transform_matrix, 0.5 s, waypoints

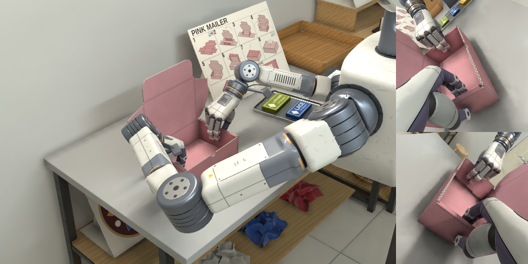R 536 -58 40, 10 14 -98, 9 98 15, 4, tips 17 38 123, 22 56 124, 8 56 124, -10 45 58, -22 42 51. L 536 168 44, 2 -6 -100, 1 100 -6, 18, tips 15 -31 124, 23 -63 125, 6 -64 125, -10 -44 59, -22 -40 54. Base. Camera -240 1121 967, 49 -68 -54, -81 -59 0
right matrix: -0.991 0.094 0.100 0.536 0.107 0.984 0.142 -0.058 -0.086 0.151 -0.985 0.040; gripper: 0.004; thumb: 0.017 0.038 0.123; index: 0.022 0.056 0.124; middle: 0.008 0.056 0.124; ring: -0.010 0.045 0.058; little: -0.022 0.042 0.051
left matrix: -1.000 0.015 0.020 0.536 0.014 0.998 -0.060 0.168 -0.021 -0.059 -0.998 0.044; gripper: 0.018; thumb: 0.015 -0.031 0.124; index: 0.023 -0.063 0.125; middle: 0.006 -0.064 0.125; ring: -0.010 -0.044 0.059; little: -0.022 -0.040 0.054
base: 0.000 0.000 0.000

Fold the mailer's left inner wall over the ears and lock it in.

right matrix: -0.991 0.110 0.073 0.537 0.120 0.982 0.146 -0.060 -0.056 0.154 -0.986 0.028; gripper: 0.000; thumb: 0.020 0.068 0.109; index: 0.021 0.045 0.119; middle: 0.006 0.044 0.117; ring: -0.010 0.044 0.056; little: -0.022 0.042 0.052
left matrix: -1.000 0.005 -0.002 0.535 0.005 0.985 -0.171 0.169 0.001 -0.171 -0.985 0.023; gripper: 0.002; thumb: 0.018 -0.057 0.113; index: 0.022 -0.052 0.121; middle: 0.005 -0.052 0.120; ring: -0.010 -0.042 0.058; little: -0.021 -0.041 0.052
